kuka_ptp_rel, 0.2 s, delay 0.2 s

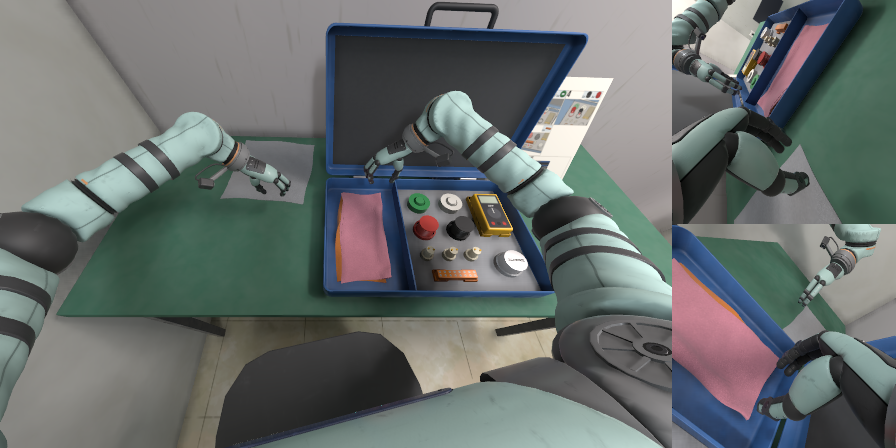R joints 51 55 -30 88 121 -92 -22, 533 -232 887, 0 0 -100, 20 98 0, 40, tips 13 13 105, 18 66 105, 3 66 105. L joints 73 39 -60 73 125 -74 -48, 563 56 862, 15 -5 -99, 24 97 -1, 36, tips 13 -15 104, 17 -63 105, 4 -64 105. Torso joints 216. Base. Head -12 49. Camera 151 -17 1324, 52 -13 -85, -20 -98 3

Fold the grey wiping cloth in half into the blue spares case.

R: GRIP(40.5)
L: PTP_REL {A1 0.08, A2 -2.99, A3 1.59, A4 -8.37, A5 0.83, A6 -1.90, A7 -6.68}
L: GRIP(35.5)
